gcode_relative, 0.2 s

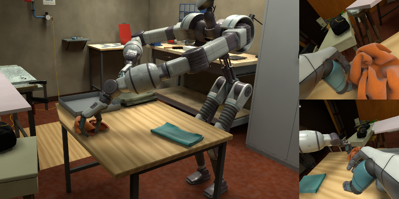R 642 -107 905, -7 76 -64, 100 10 0, 40, tips 21 28 153, 30 88 154, 6 88 154. L 1003 85 743, 1 -1 -100, -100 -1 -1, 35, tips 21 -30 153, 29 -86 155, 6 -86 155. Base. Camera 1519 1389 1372, -53 -79 -31, -83 55 3

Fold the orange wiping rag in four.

T1 G91 G1 X0.0 Y0.0 Z0.0 A0.0 B0.0 C0.0 S40.0
T2 G91 G1 X0.1 Y-0.5 Z-3.3 A0.0 B0.0 C0.0 S35.1
